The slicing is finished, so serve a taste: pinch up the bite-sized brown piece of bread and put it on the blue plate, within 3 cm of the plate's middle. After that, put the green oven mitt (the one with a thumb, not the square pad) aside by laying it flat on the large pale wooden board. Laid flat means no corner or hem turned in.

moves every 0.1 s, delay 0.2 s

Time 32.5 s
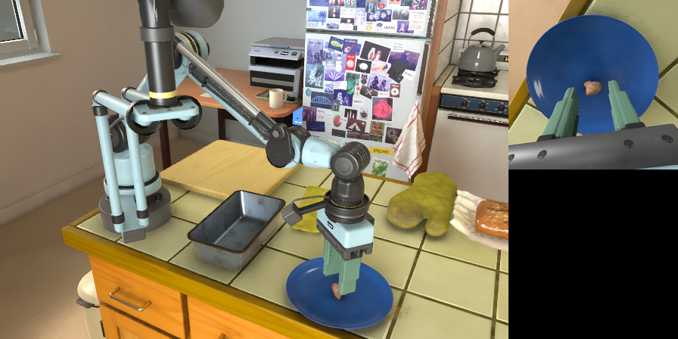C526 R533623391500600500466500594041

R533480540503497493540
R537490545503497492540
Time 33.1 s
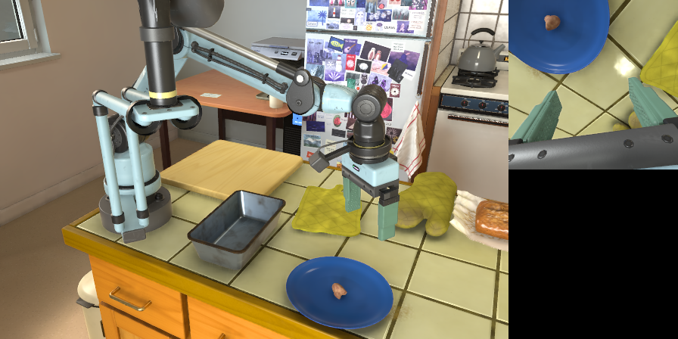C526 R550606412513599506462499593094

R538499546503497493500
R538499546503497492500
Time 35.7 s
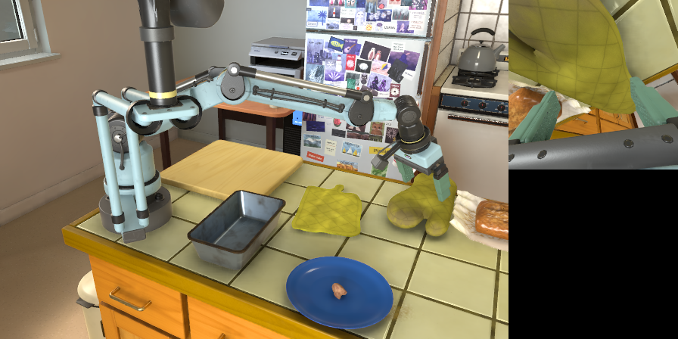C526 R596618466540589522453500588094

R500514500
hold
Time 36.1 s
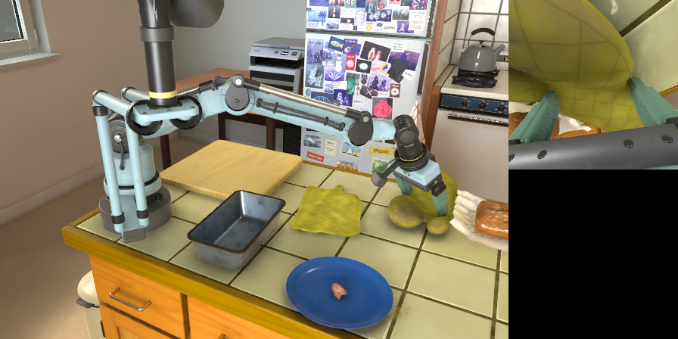C526 R597628466540589522452500588094

R500502500500500500490
R500502500500500500490
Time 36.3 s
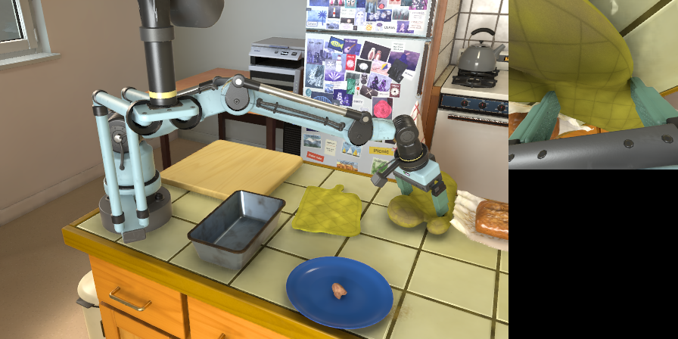C526 R597628466540589522452500588094

hold
R500502500500500501490
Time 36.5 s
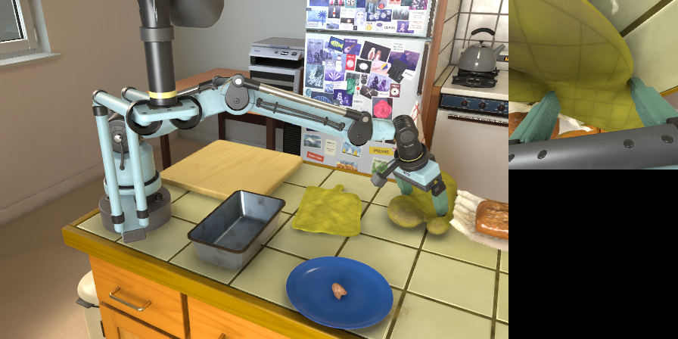C526 R597628466541589522452500588087

R500502500500500501490
R500502500501500500490
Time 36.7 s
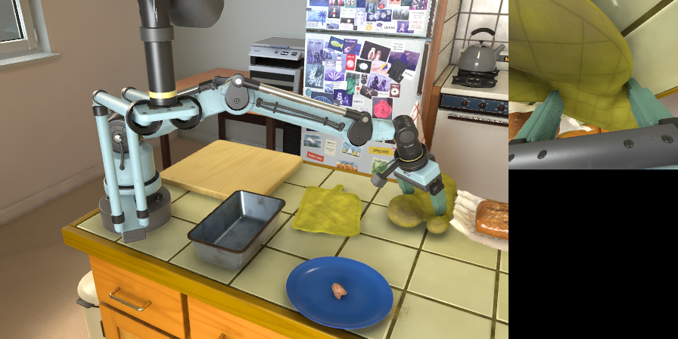C526 R597628466541589522452500588084

R499502501501500500490
R499502501500500500490
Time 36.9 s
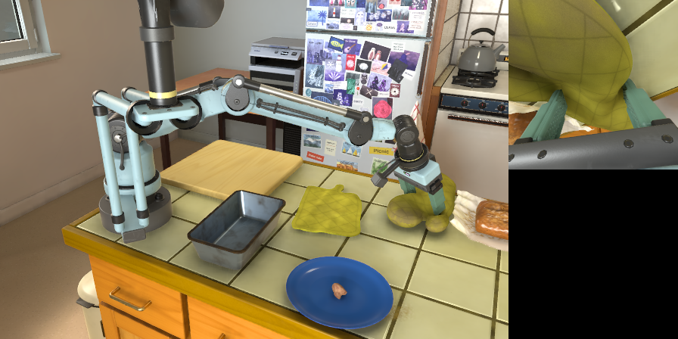C526 R597628466541589522452500588075

R500502501500500501490
hold
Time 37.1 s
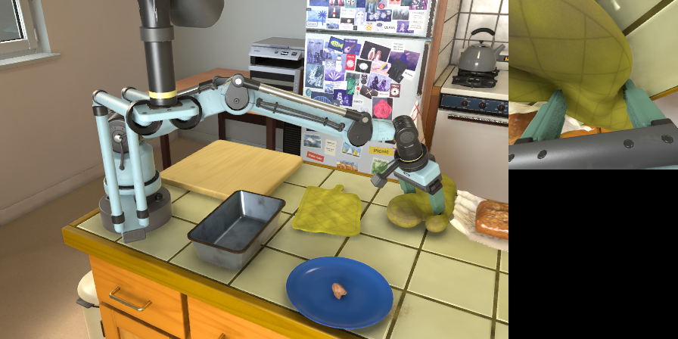C526 R597628466541588522452500588075

R500502500500500501490
R499502500500500500490
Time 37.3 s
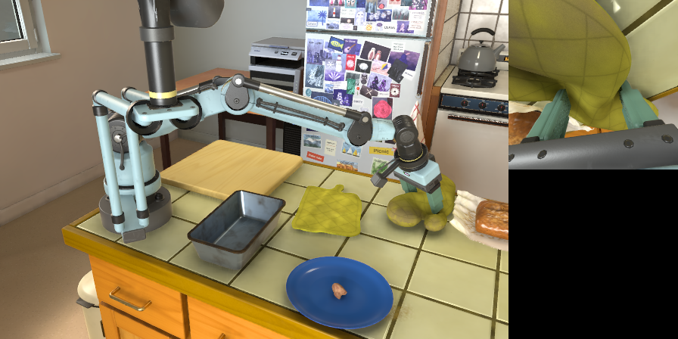C526 R597628466541589522452500588065

R499502500500500500490
R500502500501500500490
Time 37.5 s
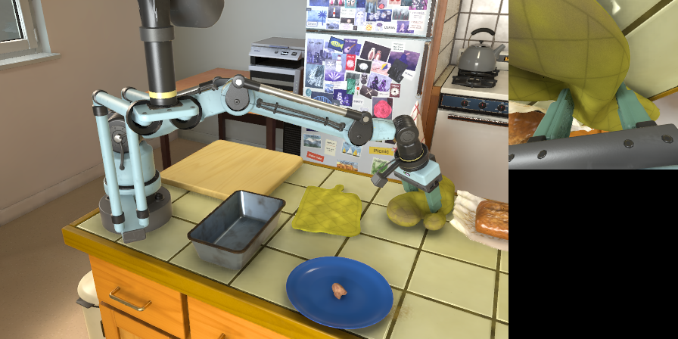C526 R597628466541589522453500588055

R500501500501500501490
R500502500500500501490
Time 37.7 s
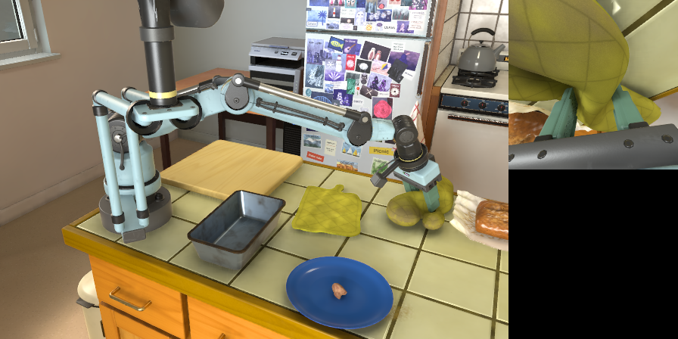C526 R597628466541589522453500588045

R499502501500500501490
R499502501500500500490
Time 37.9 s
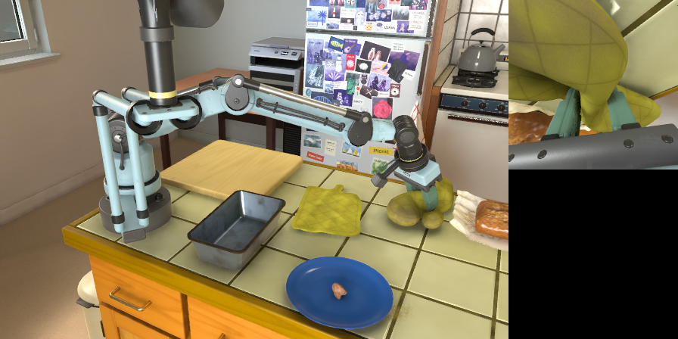C526 R597628466541589523453499588036

R500502501500500500490
R500502500500500500490
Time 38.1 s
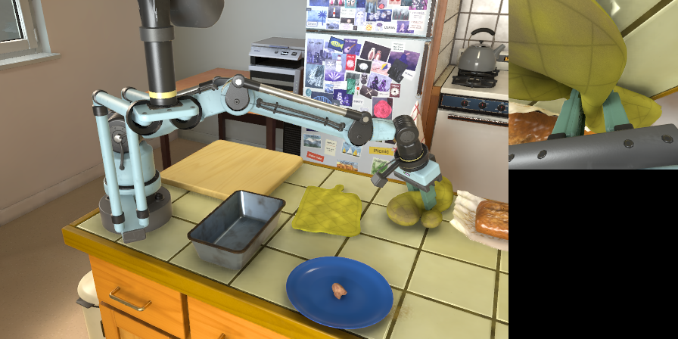C526 R597628466541589522453500588026

R500502500500500501491
R500502500500500501491
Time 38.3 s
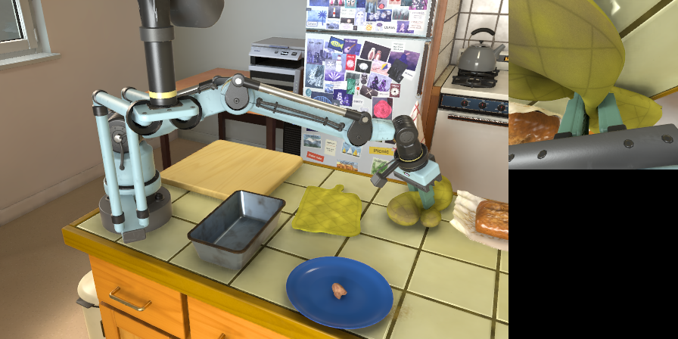C526 R597628466541588522453500588017

R500502500500500500493
R500502500500500500494
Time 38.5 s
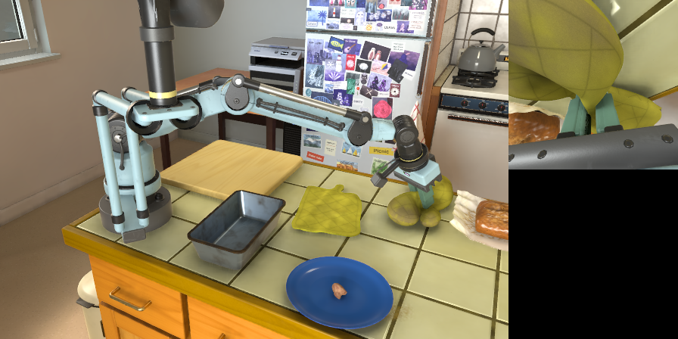C526 R597628466541589522453500588013

R500502500500500500494
hold
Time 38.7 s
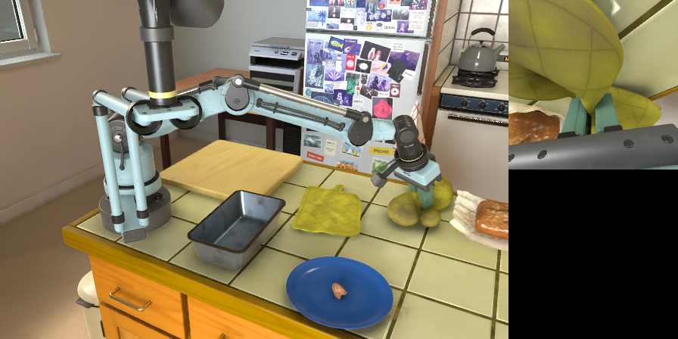C526 R597628466541589522452500588012

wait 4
R498488500
R495472501
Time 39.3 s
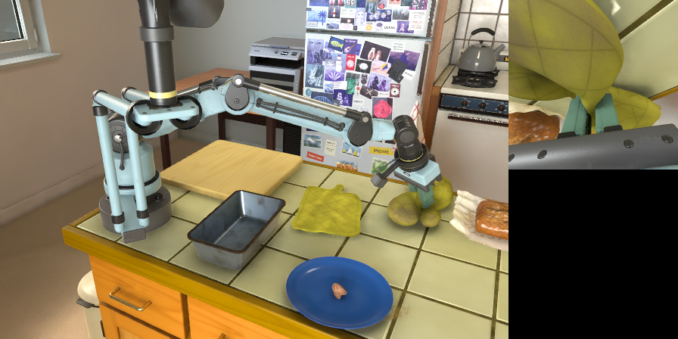C526 R597628466541588522452500588013

R490458502
R484451503
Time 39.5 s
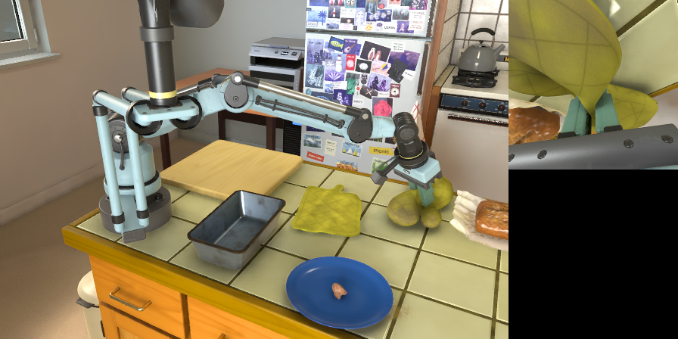C526 R596625466541589522452500588012

R478453504
R473457506
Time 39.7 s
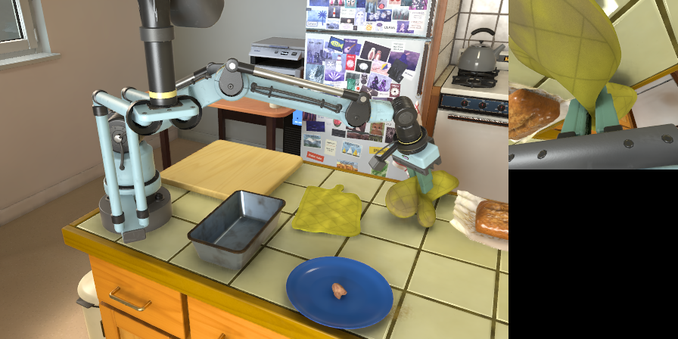C526 R594616466541589522452500588012

R473466507
R477475506
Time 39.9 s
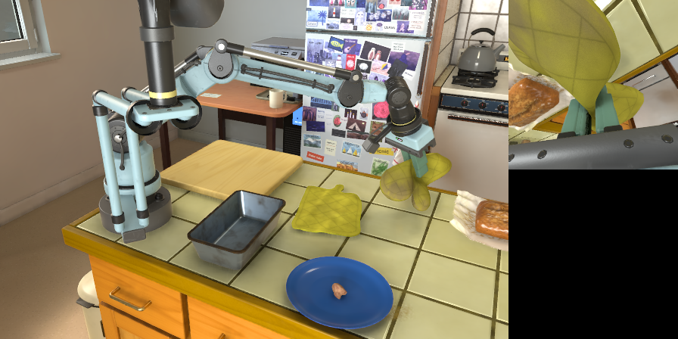C526 R589606467541589522452500588012

R487486503
R495495501
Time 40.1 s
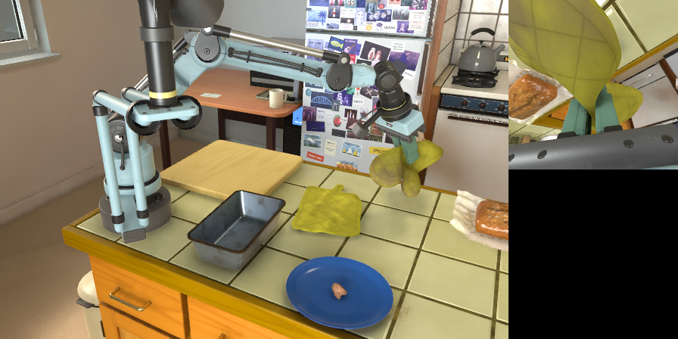C526 R584599469541589522452500588012

hold
hold
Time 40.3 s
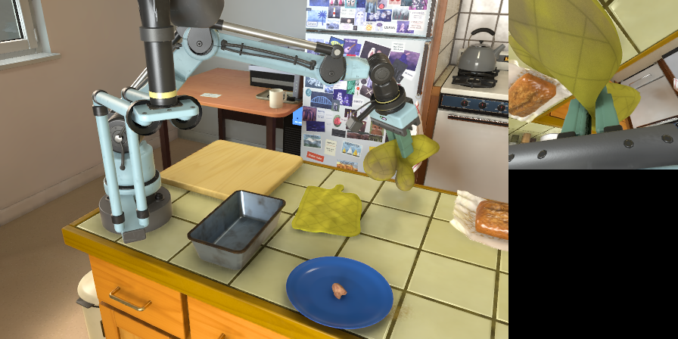C526 R581597469541589522452500588012

hold
hold
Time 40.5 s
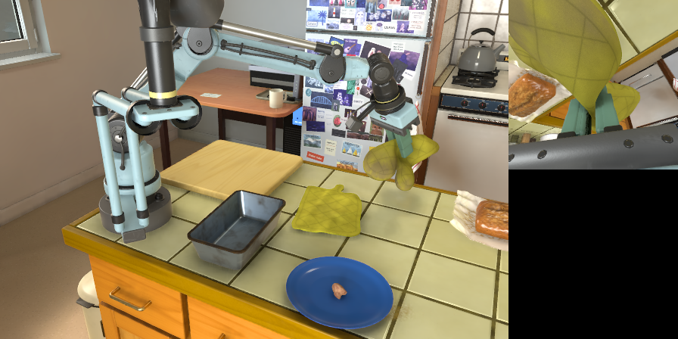C526 R581597469541589522452500588012

hold
R501500501
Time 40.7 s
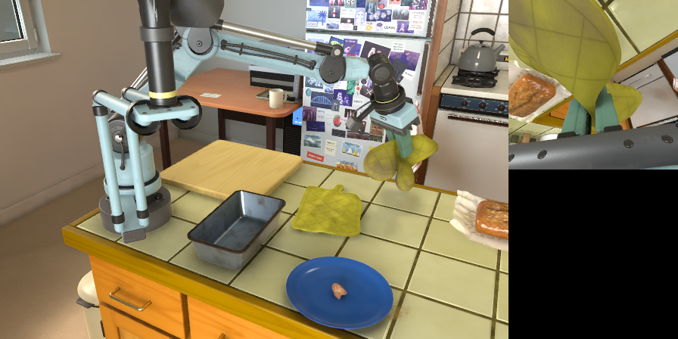C526 R581597469541589522452500588012

hold
hold
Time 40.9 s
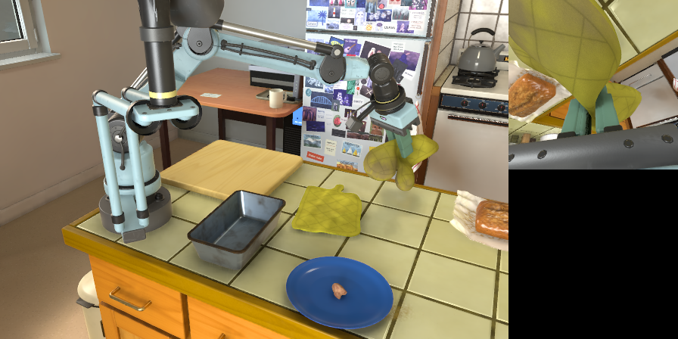C526 R581597469541589522452500588012

hold
R483499508500496500500
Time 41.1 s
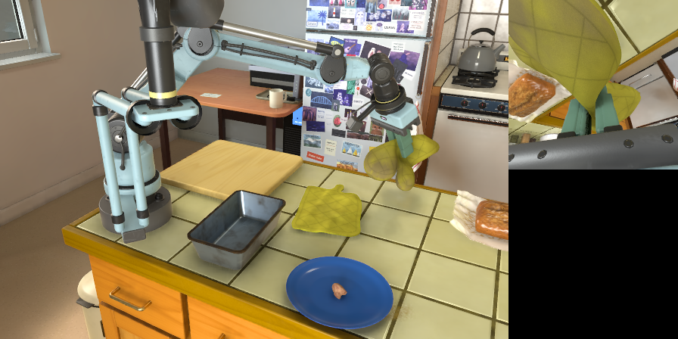C526 R581597470541589522452500588012

R465498516500490500500
R453498522500487501500
R450498523500486501500
